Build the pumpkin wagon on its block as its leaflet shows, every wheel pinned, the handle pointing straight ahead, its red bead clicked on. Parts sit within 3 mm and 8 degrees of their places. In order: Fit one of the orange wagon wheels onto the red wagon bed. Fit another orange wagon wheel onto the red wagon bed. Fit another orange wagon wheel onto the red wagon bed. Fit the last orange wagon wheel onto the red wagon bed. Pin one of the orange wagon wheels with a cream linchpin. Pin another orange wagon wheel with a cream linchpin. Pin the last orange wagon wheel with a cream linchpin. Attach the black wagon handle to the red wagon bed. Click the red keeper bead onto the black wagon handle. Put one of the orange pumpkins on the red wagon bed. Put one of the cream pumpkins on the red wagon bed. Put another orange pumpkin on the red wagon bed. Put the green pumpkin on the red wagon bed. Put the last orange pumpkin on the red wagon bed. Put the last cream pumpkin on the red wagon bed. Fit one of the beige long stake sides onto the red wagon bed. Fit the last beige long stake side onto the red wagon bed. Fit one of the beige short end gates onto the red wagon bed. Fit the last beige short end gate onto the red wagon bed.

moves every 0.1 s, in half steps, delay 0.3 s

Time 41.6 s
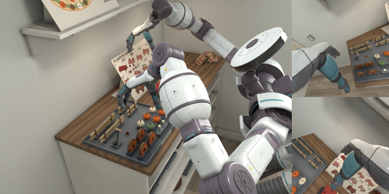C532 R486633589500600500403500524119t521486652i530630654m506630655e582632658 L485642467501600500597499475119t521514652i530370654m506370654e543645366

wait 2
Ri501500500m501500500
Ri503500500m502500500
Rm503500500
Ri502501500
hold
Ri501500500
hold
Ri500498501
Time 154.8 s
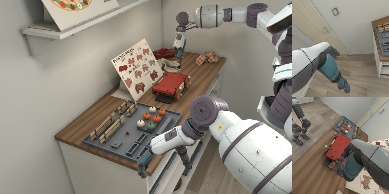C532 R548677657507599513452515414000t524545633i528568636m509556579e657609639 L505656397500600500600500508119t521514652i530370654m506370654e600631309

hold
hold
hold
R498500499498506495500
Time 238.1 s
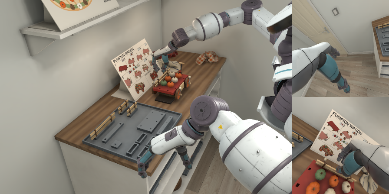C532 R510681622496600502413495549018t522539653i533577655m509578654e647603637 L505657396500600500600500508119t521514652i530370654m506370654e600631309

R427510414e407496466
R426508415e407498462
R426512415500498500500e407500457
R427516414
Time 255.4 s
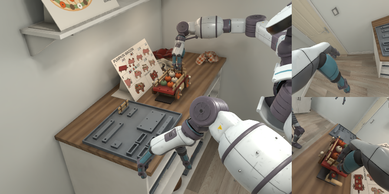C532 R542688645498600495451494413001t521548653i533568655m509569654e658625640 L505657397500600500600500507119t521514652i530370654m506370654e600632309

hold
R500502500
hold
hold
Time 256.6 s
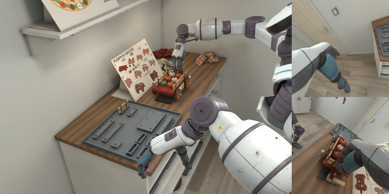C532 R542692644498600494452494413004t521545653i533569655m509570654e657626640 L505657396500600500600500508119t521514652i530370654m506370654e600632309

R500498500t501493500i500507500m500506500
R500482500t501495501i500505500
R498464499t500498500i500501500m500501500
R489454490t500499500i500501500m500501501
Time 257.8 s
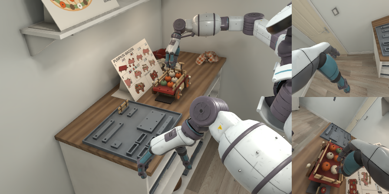C532 R530680634498600495439495421019t521539653i533577655m509578655e653621639 L505657396500600500600500508119t521514652i530370654m506370654e600632309

R432504440502538501500e471482494
R430504439502538501500e462476492
R429508441502538501500e450470488
R429506441501538503500e449464485
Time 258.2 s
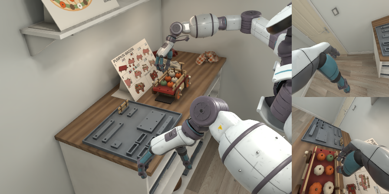C532 R516679622498600497419496441019t521539653i533577655m509578655e648618639 L505657396500600500600500508119t521514652i530370654m506370654e600632309

R432510440502540501500e440460481
R432512440502540501500e431462476
R430510439502538501500e425462471
R430512439502538501500e419466465
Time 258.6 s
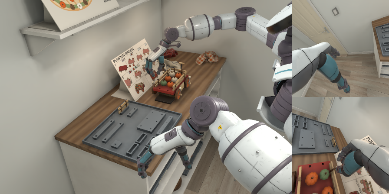C532 R501681610498600498406497465019t521539653i533577655m509578655e638611636 L505657396500600500600500508119t521514652i530370654m506370654e600632309

R429512441502538501500e419468461
R431516442502538501500e416478457
R431516442502538501500e410488452
R432522440501540498500e410496447
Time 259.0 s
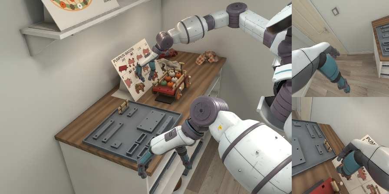C532 R487683598498600499400498493019t521539653i533577655m509578655e622604630 L505657396500600500600500508119t521514652i530370654m506370654e600632309

R431522442503540499500e408502442
R431524442503538499500e407508437
R433534443503536499500e409512431
R437538448502530501500e417518433
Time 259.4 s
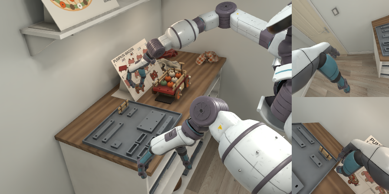C532 R473687586499600499402500520019t521539653i533577655m509578655e604601620 L505657396500600500600500508119t521514652i530370654m506370654e600631309

R445540454502520501500
R464546468502510501500
R480536483502504501500
R492520494
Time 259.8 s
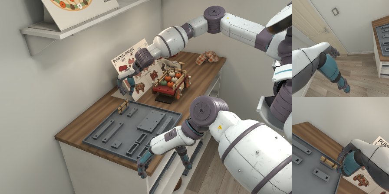C532 R459692575500600500410500544019t521539653i533577655m509578655e585603607 L505656396500600500600500508119t521514652i530370654m506370654e600632309

hold
hold
hold
R497518501
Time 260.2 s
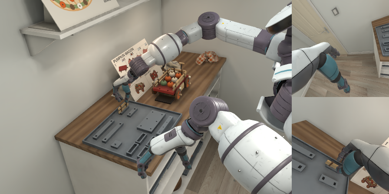C532 R454700570500600500412500548019t521539653i533577655m509578655e578609601 L505657397500600500600500508119t521514652i530370654m506370654e600632309

R494534504t500501500i500498500m500498500
R495542502t500505500i500495500m500495500e492520494
R497532501m500495500e494514495
R500520500t500504500i500495500m500495500e500510500
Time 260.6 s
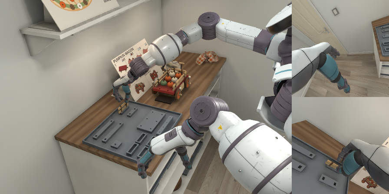C532 R454700570500600501412499548019t521539653i533577655m509578655e578609601 L505657396500600500600500508119t521514652i530370654m506370654e600632309

R500506500499500502500t500504500i500495500m500495500e498502499
Rt500504500i500495500m500495500
Rt500504500i500494500m500494500
Rt500501499i500499499m500499499
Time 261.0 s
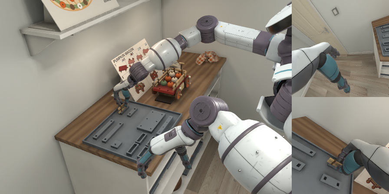C532 R453707570500600500412500548009t521543653i533572655m509573655e577613600 L505657397500600500600500508119t521514652i530370654m506370654e600632309

Rt501508497i499497498m500497497
Rt501515495i499495497m500495496
Rt502518494i498492497m499492496
R500496500
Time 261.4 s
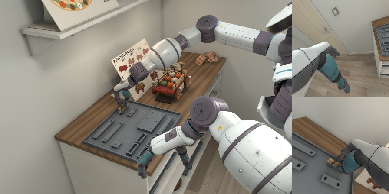C532 R453708570500600500412500548003t521544654i534568655m509568655e577613600 L505657396500600500600500508119t521514652i530370654m506370654e600632309

R500482500t502516495
R502464501
R504452502
R510452503500498500500
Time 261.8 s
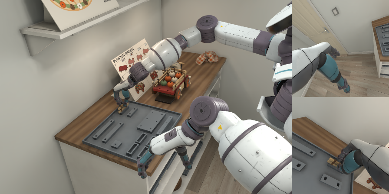C532 R453707570499600500412499548001t521547653i533568654m509568654e577613600 L505657396500600500600500508119t521514652i530370654m506370654e600632309

R525460508500490500500
R539470516500482500500e542472537
R546478519498472499500
R546480519498466499500
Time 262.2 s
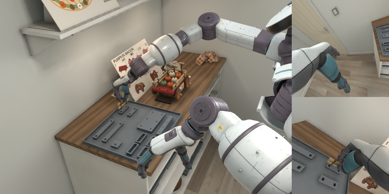C532 R454699571499600500412499548001t521547653i533569654m509568654e579608602 L505657396500600500600500508119t521514652i530370654m506370654e600632309

R545484521498462499500
R545486518500460500500
R545486518500462500500e554494539
R546486519498462499500e553496536
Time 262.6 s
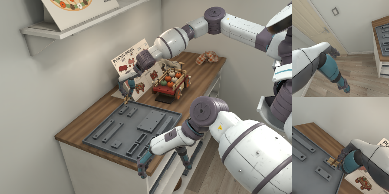C532 R463693574499600500405499531001t521547653i533569654m509568654e589604611 L505657396500600500600500507119t521514652i530370654m506370654e600632309

R546486519498462499500e556500535
R548486520498460499500
R546486519498460499500
R546490519498462499500
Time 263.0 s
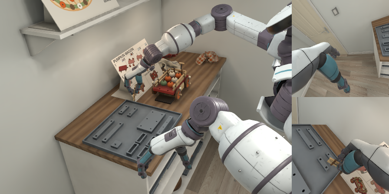C532 R472690578499600501400499504001t521547653i533569654m509568654e601603619 L505657396500600500600500507119t521514652i530370654m506370654e600632309

R546488519498462499500
R546488519498462499500
R546488519499460497500
R546488519499460497500
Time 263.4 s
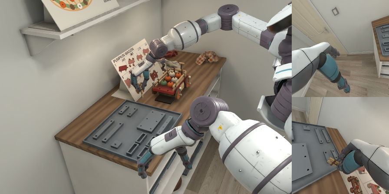C532 R482687582499600500403499476001t521547653i533569654m509568654e612606626 L505657396500600500600500508119t521514652i530370654m506370654e600631309

R546490519498462499500e532526516
R546490519498462499500e527524514
R546488519499460497500e526520511
R545486521499460497500
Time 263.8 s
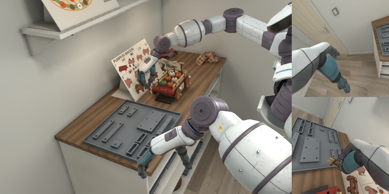C532 R492684585499600500414499449001t521547653i533569654m509568654e621612631 L505657396500600500600500508119t521514652i530370654m506370654e600631309

R546490519499462497500
R545492516499464497500
R546492519499468497500
R546496519499474497500
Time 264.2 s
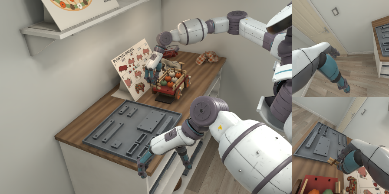C532 R501682589498600500431499427001t521547653i533569654m509568654e627616633 L505657396500600500600500507119t521514652i530370654m506370654e600632309

R539506516499484497500t501515494m500493497e521504506
R528520512e520504506
R513530505e510510503
R504534502e500512500
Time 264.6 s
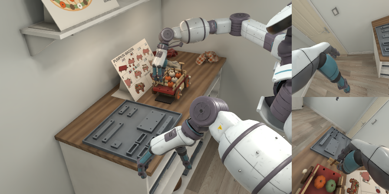C532 R511680593499600500449499414001t521547653i533569654m509568654e632620635 L505657396500600500600500508119t521514652i530370654m506370654e600632309

R500522500
R500510500
hold
hold
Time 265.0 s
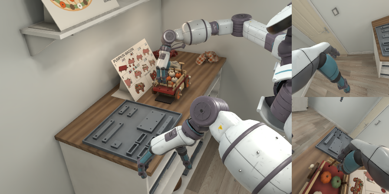C532 R515685594499600499452499412001t521547652i533569654m509569654e634621636 L505657396500600500600500508119t521514652i530370654m506370654e600632309

R502504501494498504500
R504512502488498505500
R503516504491500504500
R501512503496500503500
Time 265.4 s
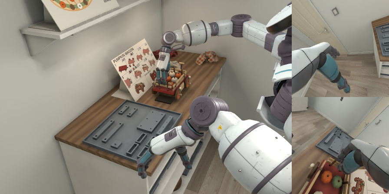C532 R515686594500600499452499412001t521547652i533569654m509569654e634622636 L505657396500600500600500508119t521514652i530370654m506370654e600632309

R500508500
R501510498
R500508500
hold
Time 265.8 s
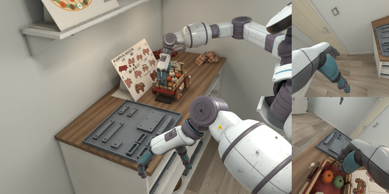C532 R515689595497600494453493412001t521547652i533569654m509569654e636625636 L505657397500600500600500508119t521514652i530370654m506370654e600632309

hold
hold
R498506499t501511497i499493498m499494498
R499512497t500504499i500498499m500498499
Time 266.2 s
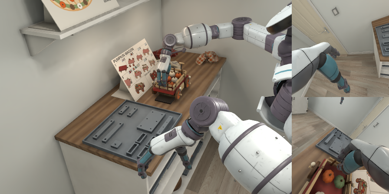C532 R515690595497600494453493412001t521547652i533569654m509569654e636626636 L505657396500600500600500508119t521514652i530370654m506370654e600632309

R500510500t500499500i500501500m500501500
hold
Ri500501500m500501500
Rt500500499i500501500m500501500
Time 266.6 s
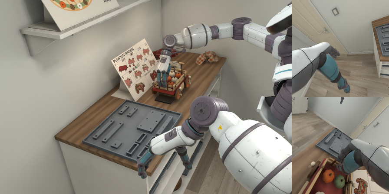C532 R515691594497600494453493412002t521546653i533568655m509569654e636627636 L505657396500600500600500508119t521514652i530370654m506370654e600632309

Rt500497500i500503500m500503500
R500498500t500494500i500506500m500506500
R500484500
R502466501t500498501i500502500m500502500e502482501
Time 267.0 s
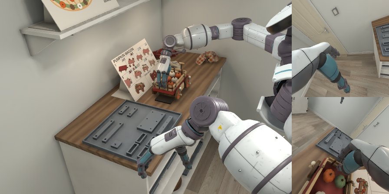C532 R515692595497600494453493412005t521545652i533571655m509571655e636627636 L505657396500600500600500508119t521514652i530370654m506370654e600632309

R507454504t500497501i500503500m500503500e510474503
R519452512t500494501i500506500m500506500
R538462526501500498500t500491500i500509500m500509500
R556474540t500492500i500508500m500507500
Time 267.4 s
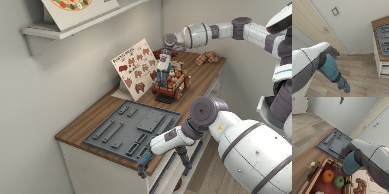C532 R515688595497600494453493412016t521540653i533576655m509576655e636625636 L505657397500600500600500508119t521514652i530370654m506370654e600632309

R572488552503500499500m500504500e574492513
R584496561503500499500e580492511
R587500562504500497500e583496509
R585504562504500497500e585500505
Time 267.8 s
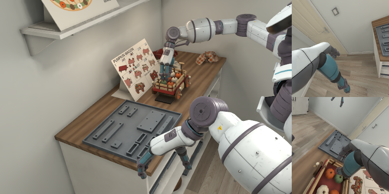C532 R522680599497600495453494412033t521532653i533585655m509585655e644622638 L505657396500600500600500508119t521514652i530370654m506370654e600632309

R584510561504502497500e580502502
R584512561504500497500e579502500
R577520555504500497500e566506498
R566528547e555508497
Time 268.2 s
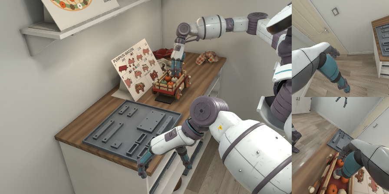C532 R540680612497600497452496412036t521530653i533586655m509586655e662621640 L505657396500600500600500508119t521514652i530370654m506370654e600632309

R544538532
R527550518502500496500
R508546506
R500538500
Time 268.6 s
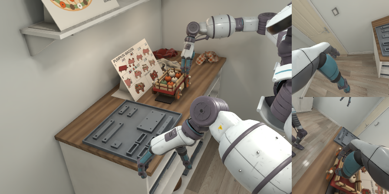C532 R556684624497600499452498412036t521530653i533586655m509586655e677622639 L505656396500600500600500508119t521514652i530370654m506370654e600632309

R499522497500500500500
hold
hold
hold
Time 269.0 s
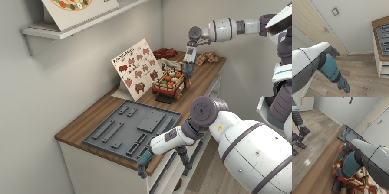C532 R559693626499600500452499412036t521530653i533586655m509586655e678625639 L505657396500600500600500508119t521514652i530370654m506370654e600632309

R495506497
R492512494499500497500
R492510489
R494506490
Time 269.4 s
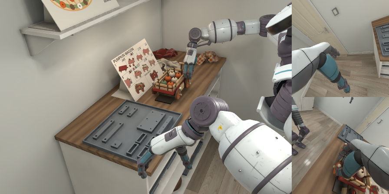C532 R559694626499600500452499412036t521530653i533586655m509586655e678625639 L505657396500600500600500508119t521514652i530370654m506370654e600632309

R496502491
R497500492
R496498494
R496500495
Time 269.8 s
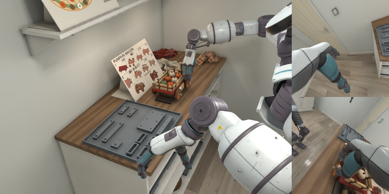C532 R558696624500600500452500412036t521530653i533586655m509586655e676626640 L505657397500600500600500508119t521514652i530370654m506370654e600632309

hold
hold
hold
R502498496
